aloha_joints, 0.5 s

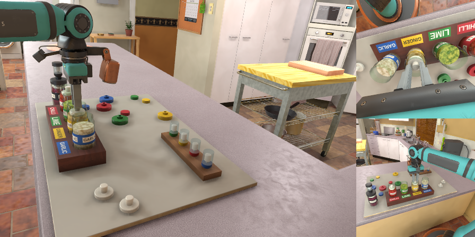R joints -31 -19 108 0 91 27, 401 202 145, 0 0 -100, -7 100 0, 20. Camera 345 -563 432, 42 82 -40, 90 -42 9
[-0.537, -0.336, 1.893, -0.001, 1.584, 0.463, 0.18]

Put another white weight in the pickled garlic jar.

[-0.359, -0.354, 1.833, -0.001, 1.662, 0.285, 0.32]
